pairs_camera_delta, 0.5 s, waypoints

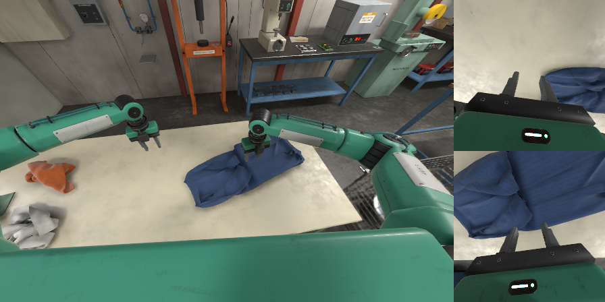R 117 27 690, 0 62 79, 95 -25 20, 50. L -337 -21 687, 1 62 79, 94 -26 20, 45. Base. Head -3 52. Camera 1539, 0 -62 -79

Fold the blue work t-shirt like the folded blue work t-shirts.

R: position x=-19 y=+55 z=+2 rotation rx=-0.1 ry=+20.7 rz=+26.6 | L: position x=+124 y=-42 z=+67 rotation rx=+0.3 ry=+20.8 rz=+26.8 | base forward=+0 left=+0 turn_left=+0.0 | head pan=-0.1 tilt=+0.0
